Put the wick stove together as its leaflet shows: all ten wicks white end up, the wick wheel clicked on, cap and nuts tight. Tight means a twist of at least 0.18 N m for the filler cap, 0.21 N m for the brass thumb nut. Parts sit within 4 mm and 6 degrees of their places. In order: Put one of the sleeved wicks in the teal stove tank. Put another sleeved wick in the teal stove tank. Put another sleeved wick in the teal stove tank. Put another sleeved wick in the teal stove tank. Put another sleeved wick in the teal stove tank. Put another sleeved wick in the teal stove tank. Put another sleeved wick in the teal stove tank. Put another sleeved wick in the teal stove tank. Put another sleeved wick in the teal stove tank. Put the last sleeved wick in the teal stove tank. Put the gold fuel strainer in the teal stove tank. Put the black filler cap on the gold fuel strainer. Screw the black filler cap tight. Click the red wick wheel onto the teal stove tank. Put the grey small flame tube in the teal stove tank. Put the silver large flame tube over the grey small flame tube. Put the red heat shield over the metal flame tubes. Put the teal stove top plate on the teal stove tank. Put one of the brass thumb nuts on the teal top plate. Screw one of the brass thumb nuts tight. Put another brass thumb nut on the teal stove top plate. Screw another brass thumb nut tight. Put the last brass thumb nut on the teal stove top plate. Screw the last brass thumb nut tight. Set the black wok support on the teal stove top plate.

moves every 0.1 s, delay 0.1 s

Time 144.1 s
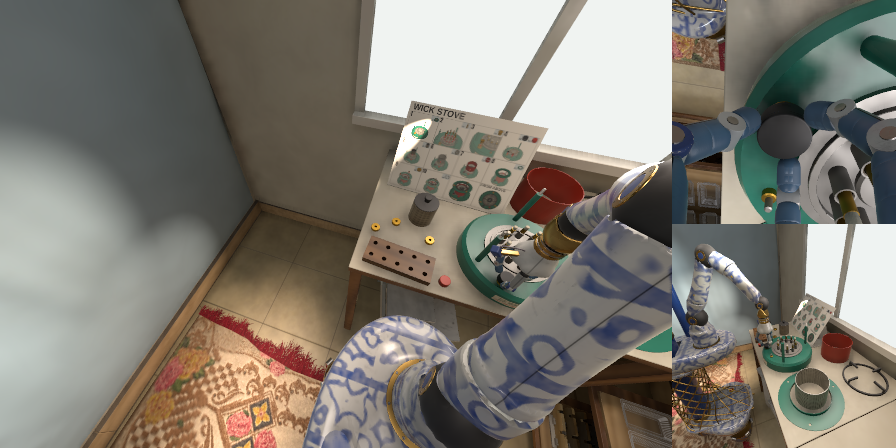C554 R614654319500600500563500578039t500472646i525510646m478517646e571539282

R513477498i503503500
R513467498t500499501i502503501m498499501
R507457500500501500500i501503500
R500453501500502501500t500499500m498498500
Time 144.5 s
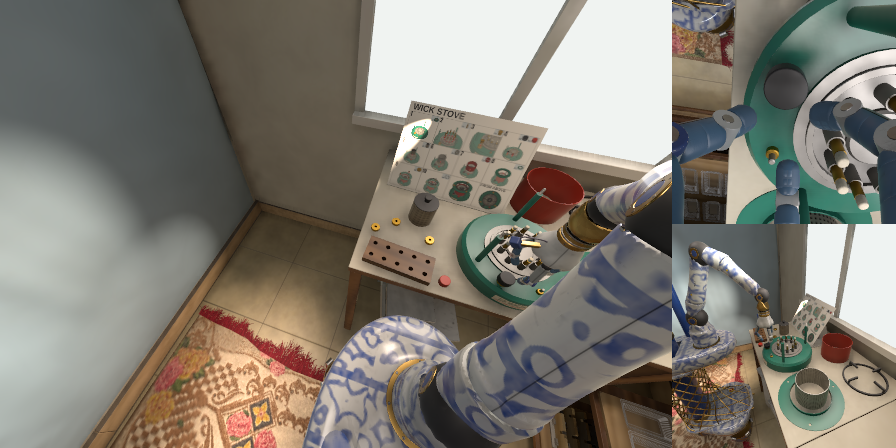C554 R619639318500600501563499577044t500470646i527513647m475517647e567536276

R496452502500502502500t500499500i500502500
R483461505501503502500m499499500
R467474508501503502500
R457491509501503502500
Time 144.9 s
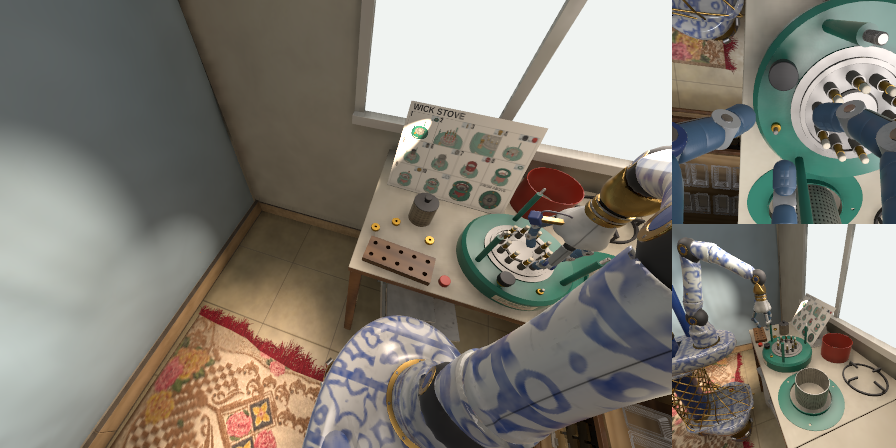C554 R611622320498600503566499575046t500469646i527515647m473516646e559532267

R454507510502503502500
R456519510502503502500
R459528509501503502500
R465537508502503502500
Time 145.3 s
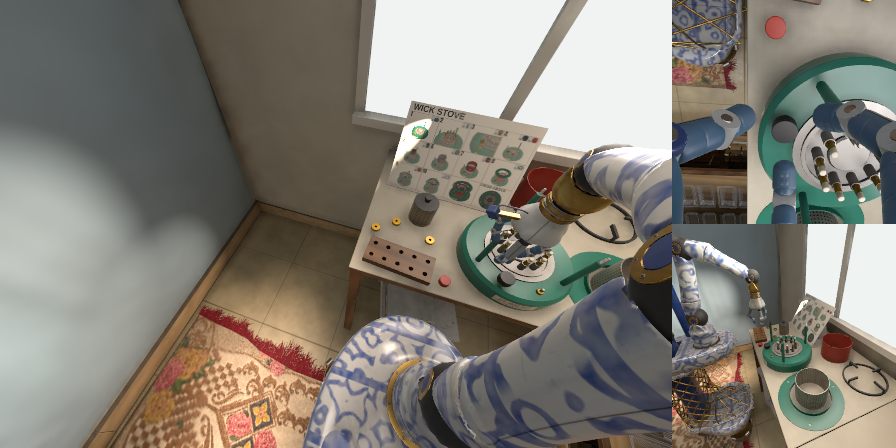C554 R592628323496600505570499571046t500469646i527515647m473516646e554531263

R473542507502503502500
R481546505502503502500
R486549504502503502500
R490548503502502502500
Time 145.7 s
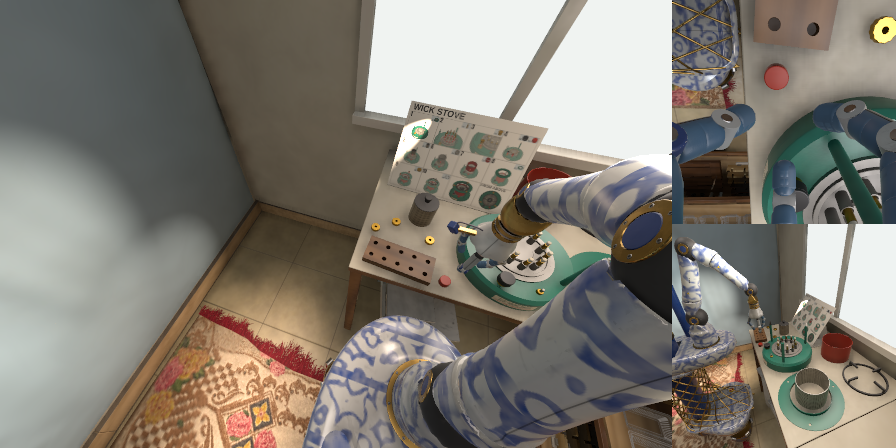C554 R582648325494600508574499568046t500469646i527515647m473516647e557532271

R494544502502502501500
R498538501502502501500
R499531501
R500522501
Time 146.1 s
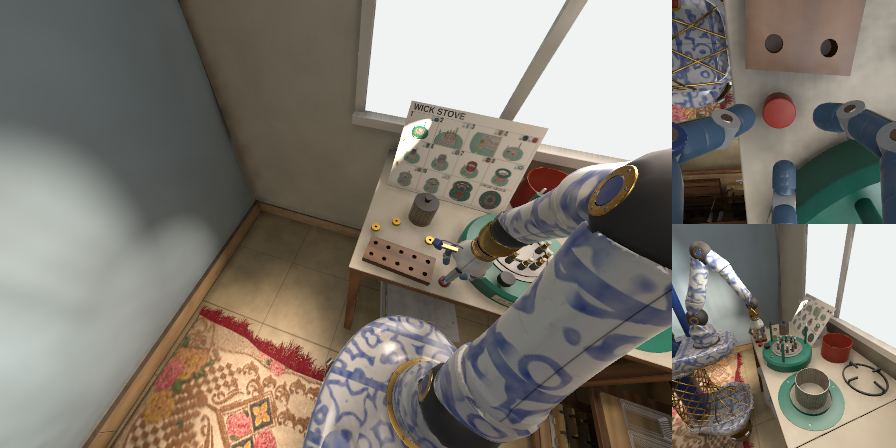C554 R580663325492599510575499566046t500469646i527515647m473516647e562536280

R500515501
R500509501
hold
hold
